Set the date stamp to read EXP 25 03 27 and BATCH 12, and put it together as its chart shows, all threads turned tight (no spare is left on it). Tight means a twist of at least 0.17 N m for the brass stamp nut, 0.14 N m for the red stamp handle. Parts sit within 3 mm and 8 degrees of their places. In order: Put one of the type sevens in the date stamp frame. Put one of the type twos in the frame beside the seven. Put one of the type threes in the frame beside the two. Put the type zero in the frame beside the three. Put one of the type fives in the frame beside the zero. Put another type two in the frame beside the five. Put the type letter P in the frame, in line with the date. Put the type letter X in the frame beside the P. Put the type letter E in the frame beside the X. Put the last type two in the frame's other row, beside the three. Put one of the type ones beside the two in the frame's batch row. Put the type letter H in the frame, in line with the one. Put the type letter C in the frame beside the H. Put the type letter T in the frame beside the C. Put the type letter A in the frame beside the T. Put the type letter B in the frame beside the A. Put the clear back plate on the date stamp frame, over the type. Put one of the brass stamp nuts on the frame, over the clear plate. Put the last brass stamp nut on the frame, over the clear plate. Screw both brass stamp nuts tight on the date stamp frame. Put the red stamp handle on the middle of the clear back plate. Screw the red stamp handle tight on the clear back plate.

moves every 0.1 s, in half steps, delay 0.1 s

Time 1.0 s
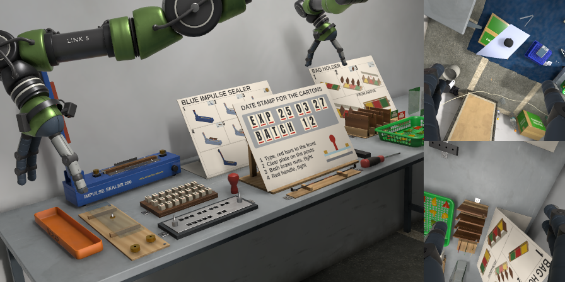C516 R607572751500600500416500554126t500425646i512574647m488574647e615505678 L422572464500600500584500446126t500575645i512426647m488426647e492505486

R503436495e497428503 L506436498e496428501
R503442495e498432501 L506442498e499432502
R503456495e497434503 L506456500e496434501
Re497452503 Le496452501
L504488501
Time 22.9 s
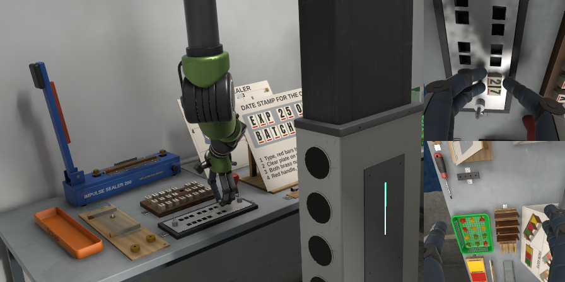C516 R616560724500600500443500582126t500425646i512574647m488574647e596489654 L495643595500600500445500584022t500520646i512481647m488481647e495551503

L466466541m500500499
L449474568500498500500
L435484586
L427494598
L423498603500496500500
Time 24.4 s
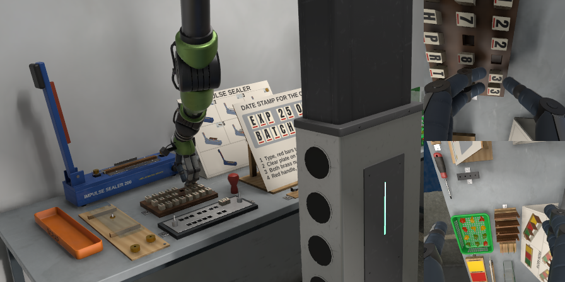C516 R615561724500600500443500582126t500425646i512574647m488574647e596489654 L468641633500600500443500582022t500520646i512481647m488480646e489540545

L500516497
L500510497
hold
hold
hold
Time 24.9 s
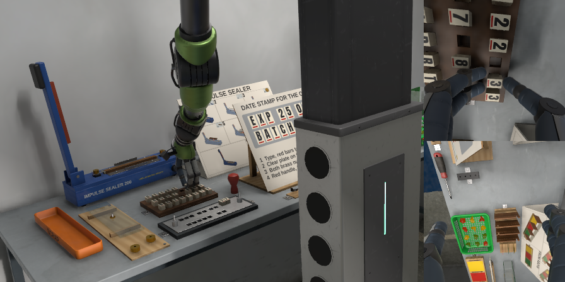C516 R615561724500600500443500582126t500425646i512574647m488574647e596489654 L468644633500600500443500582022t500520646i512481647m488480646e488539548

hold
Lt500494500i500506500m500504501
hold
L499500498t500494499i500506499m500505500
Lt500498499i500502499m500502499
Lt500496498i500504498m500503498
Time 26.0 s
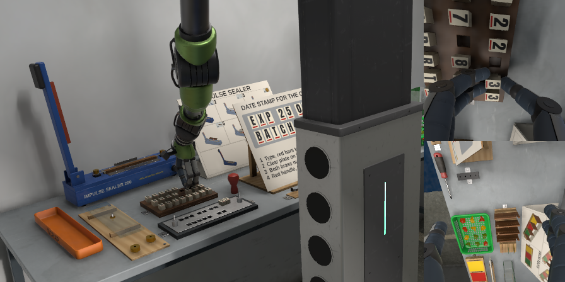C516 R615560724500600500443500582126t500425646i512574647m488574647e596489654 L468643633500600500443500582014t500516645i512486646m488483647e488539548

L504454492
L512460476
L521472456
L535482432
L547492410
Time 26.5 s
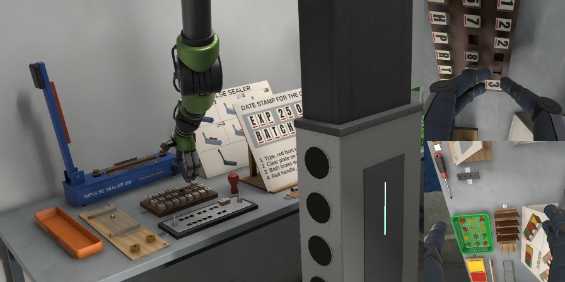C516 R615561724500600500443500582126t500425646i512574647m488574647e596489654 L469636631500600500443500582013t500515645i512487646m488483647e490543538

L554496394
L561500384
L563500380i500501500m500505499
L563502380
L560506385
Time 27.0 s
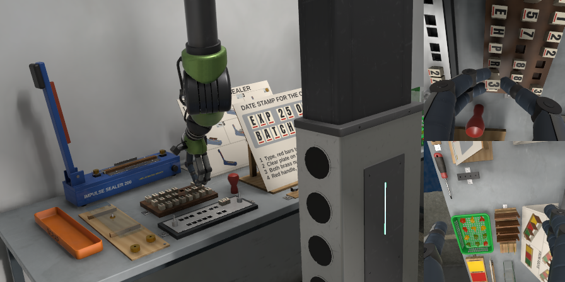C516 R616560724500600500443500582126t500425646i512574647m488574647e596489654 L479635612500600501443499582013t500515645i512487646m488483647e494550516

L554512397
L543522416
L530524438
L519520462
hold
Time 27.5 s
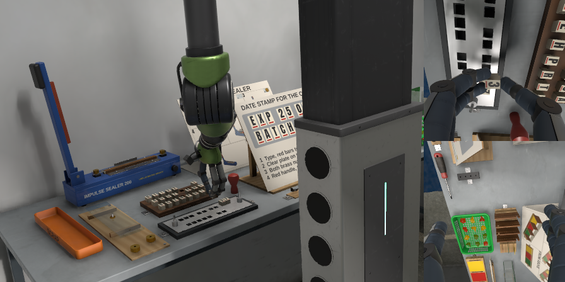C516 R615560724500600500443500582126t500425646i512574647m488574647e596489654 L489637594500600500443499582013t500515645i512487646m488483647e495551498

hold
hold
hold
L500512497500508500500
L499520498500514500500
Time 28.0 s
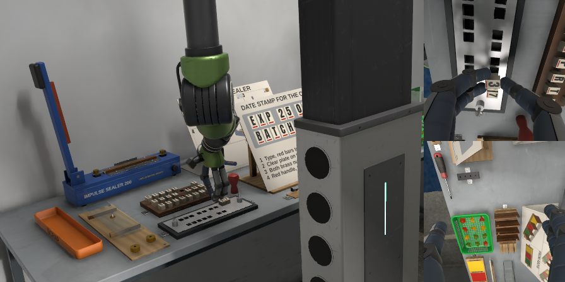C516 R615560724500600500443500582126t500425646i512574647m488574647e596489654 L490638592500600500443500582013t500515645i512487646m488483647e495550497

L499528498500514500500
L499528498500510500500
L500526497
L499522496
hold
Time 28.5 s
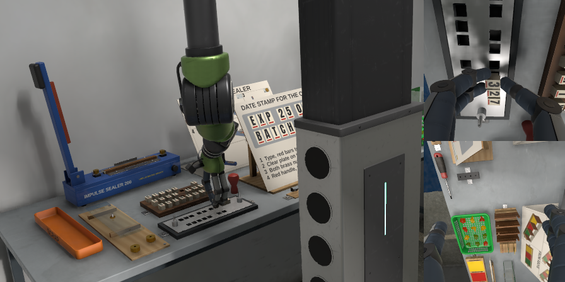C516 R615560724500600500443500582126t500425646i512574647m488574647e596489654 L490643592500600500449500586013t500515645i512487646m488483647e495551498

L500510497
hold
Li500499500
hold
hold
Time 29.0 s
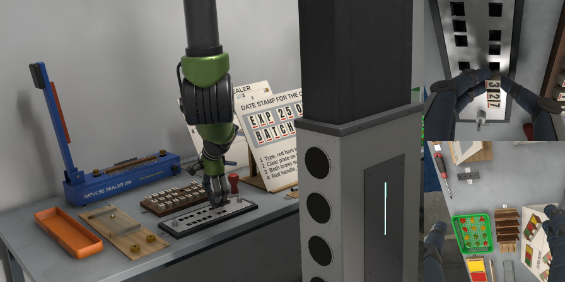C516 R615560724500600500443500582126t500425646i512574647m488574647e596489654 L490644592500600500449500586013t500515645i512487646m488483647e495551499

Lt500499500m500502499
L500504497t500501500i500501500m500501500
Lt500502500i500499500m500498500
Lt500503500i500497500m500497500
L499500498i500496500m500497500
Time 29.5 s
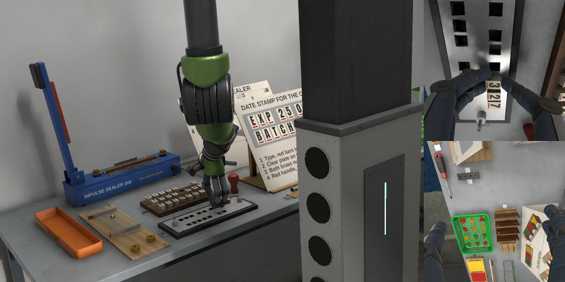C516 R615560724500600500443500582126t500425646i512574647m488574647e596489654 L490644592500600500449500586016t500517645i512487646m488482647e495551499

L499496498
L499484498i500497500
L494472499i500497500m500501500
L469464509500498500500t500501500
L438464521
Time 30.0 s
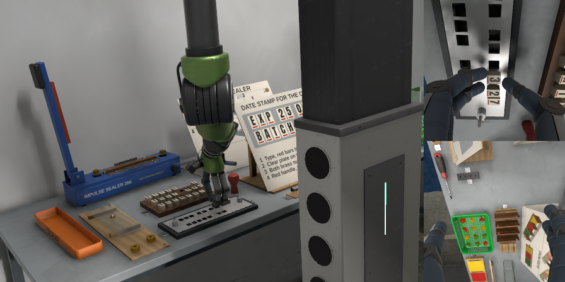C516 R615560724500600500443500582126t500425646i512574647m488574647e596489654 L490642592500600500449500586021t500519645i512482646m488480647e495551498

L405474534500496500500
L380484545500494500500
L367494551
L358498552501494502500
L355500552501494502500
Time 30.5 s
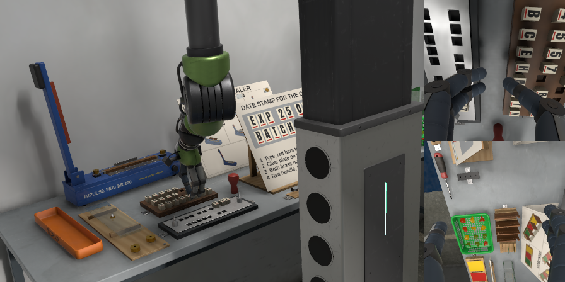C516 R615560724500600500443500582126t500425646i512574647m488574647e596489654 L471637600501600500447501585022t500520645i512481646m488481647e495551504

L357500551501494502500
L365502547501494502500
L376506543
L400512535501496502500
L426518525
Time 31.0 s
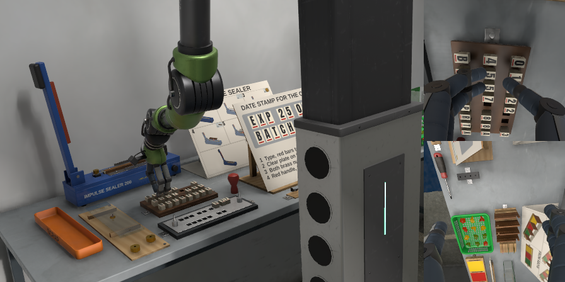C516 R615560724500600500443500582126t500425646i512574647m488574647e596489654 L446638609501600500444500583022t500520645i512481646m488481647e488549520

L457524513
L478528504
L493528501500498500500
L499526498
hold
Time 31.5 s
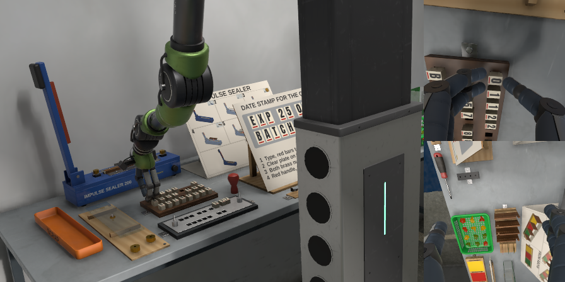C516 R615560724500600500443500582126t500425646i512574647m488574647e596489654 L438642612500600500443500582022t500520645i512481646m488481647e482546529

hold
hold
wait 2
L499502498t500495500i500504500m500506499
hold
L497492500t500495500i500504500m500506500
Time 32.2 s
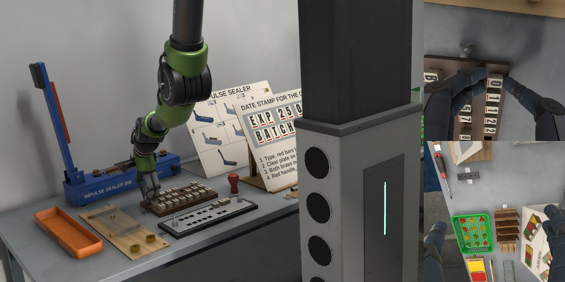C516 R615560724500600500443500582126t500425646i512574647m488574647e596489654 L438644612500600500442500582020t500519645i512482646m488482647e481545530

L499480498t500501500i500501500m500501500
L499464498t500496499i500502500m500502499
L503456495t500496498i500502499
L517458489t500495498m500503499
L538466480
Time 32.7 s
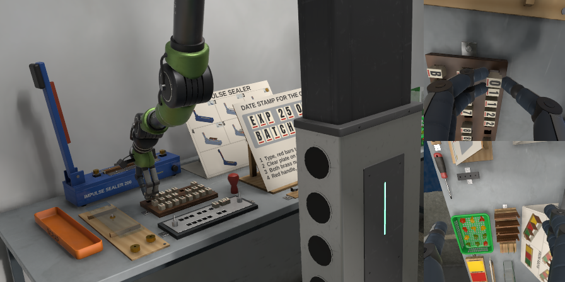C516 R615560724500600500443500582126t500425646i512574647m488574647e596489654 L438640612500600500442500582015t500517646i512484647m488485647e482546528

L567478465i500503499m500504499
L593488453t500497499
L615494443
L628498436
L634500434
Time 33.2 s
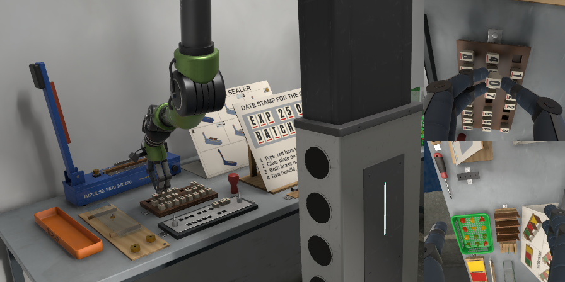C516 R615560724500600500443500582126t500425646i512574647m488574647e596489654 L451635607500600500442500582015t500516645i512484646m488485647e490550516

L635502433500500500500
L631504433
L623508437
L603516447
L582524459
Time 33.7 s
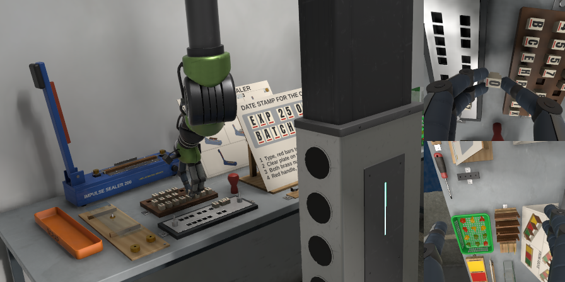C516 R616560724500600500443500582126t500425646i512574647m488574647e596489654 L476635595499600500442500582015t500516645i512484646m488485647e495551499

L552522472
hold
hold
hold
hold
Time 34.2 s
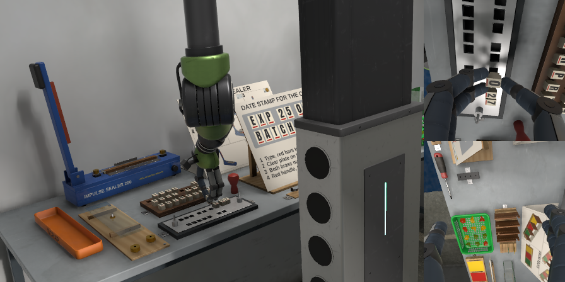C516 R615560724500600500443500582126t500425646i512574647m488574647e596489654 L486638590500600500442500582015t500516645i512484646m488485647e495550495

hold
L500510497500502500500
L502520496500504500500
L502526496
L502528496
L500524497
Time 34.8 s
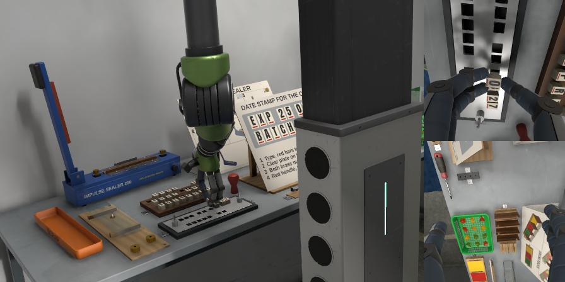C516 R615560724500600500443500582126t500425646i512574647m488574647e596489654 L487640589500600500444500583015t500516645i512484646m488485647e495550495

L500522497
hold
L500510497
hold
hold
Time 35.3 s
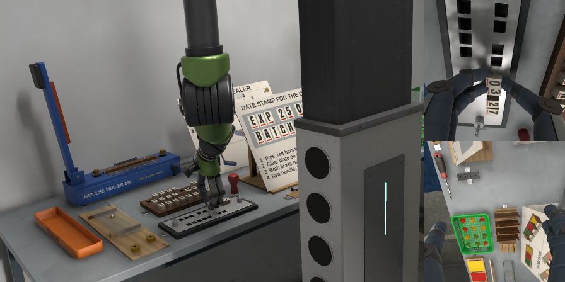C516 R615560724500600500443500582126t500425646i512574647m488574647e596489654 L487643589500600500444500583015t500516645i512484646m488485647e495550497

hold
hold
L500504497t500498500i500501500m500502500
Lt500501500i500501500m500501500
Lt500501500i500498500m500498500
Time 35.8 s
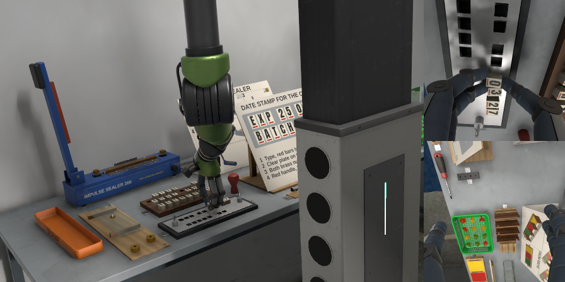C516 R615560724500600500443500582126t500425646i512574647m488574647e596489654 L487644589500600500444500583015t500517646i512484647m488485647e495550497

Lt500502500i500497500m500497500
L499500498
L499496498i500499500
L499484498t500501500m500498500
L496472501
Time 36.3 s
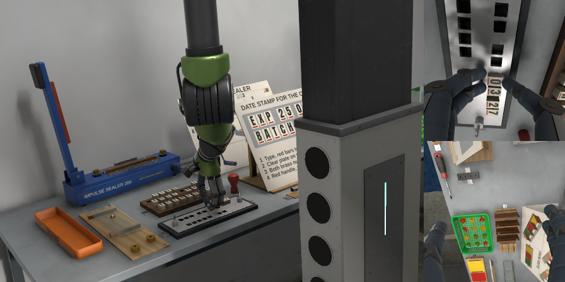C516 R615560724500600500443500582126t500425646i512574647m488574647e596489654 L487644589500600500444500583020t500519646i512481647m488482647e495550497

L475466514
L451468528
L423476548
L403486561
L389494569500498500500
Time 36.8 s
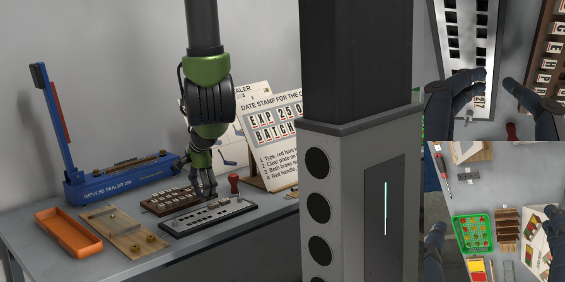C516 R616560724500600500443500582126t500425646i512574647m488574647e596489654 L480638594500600500444500583022t500520646i512481647m488481647e495551498

L386498571
L391502568
L402506559
L422512546
L443518532
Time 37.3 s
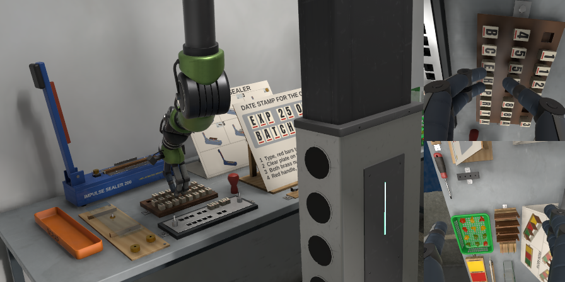C516 R615560724500600500443500582126t500425646i512574647m488574647e596489654 L460638607501600500443501582022t500520646i512481647m488481647e492550514

L468524517
L483528508
L494528502
L497524500
L499518498
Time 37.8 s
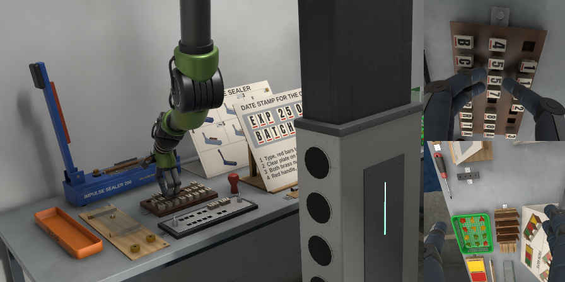C516 R616560724500600500443500582126t500425646i512574647m488574647e596489654 L454642611500600500443500582022t500520646i512481647m488481647e488548522

hold
hold
hold
hold
Lt500495500i500504500m500506499
Li500505500
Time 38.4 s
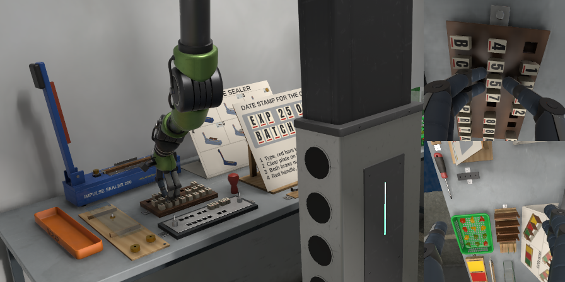C516 R615560724500600500443500582126t500425646i512574647m488574647e596489654 L454644611500600500443500582022t500520646i512481647m488481647e488548523

Lt500495500i500505500m500506500
Lt500499500i500501500m500501500
Lt500496498i500502499m500503499
hold
L500500497t500495498i500504498m500504498
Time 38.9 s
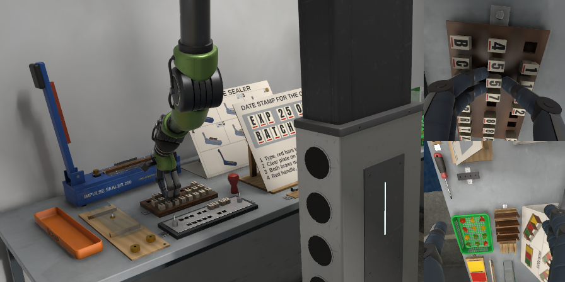C516 R615560724500600500443500582126t500425646i512574647m488574647e596489654 L454644611500600500443500582015t500517646i512484647m488484647e488548523

L500490497i500504499
L500478497
L500464497
L502456496
L513458487
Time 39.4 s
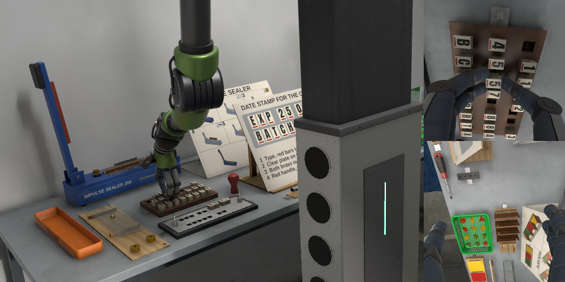C516 R615560724500600500443500582126t500425646i512574647m488574647e596489654 L454641611500600500443500582014t500516645i512485647m488484647e489548522

L526466475
L548478455
L566488438
L585494424
L593500415500498500500
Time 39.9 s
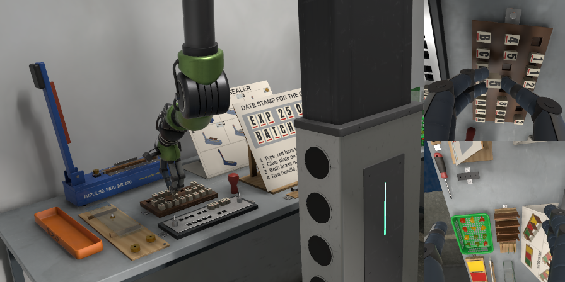C516 R615561724500600500443500582126t500425646i512574647m488574647e596489654 L460635606500600500443500582014t500516645i512485647m488484647e492550513

L595502413
L590508414
L576516428
L558524444
L536522464
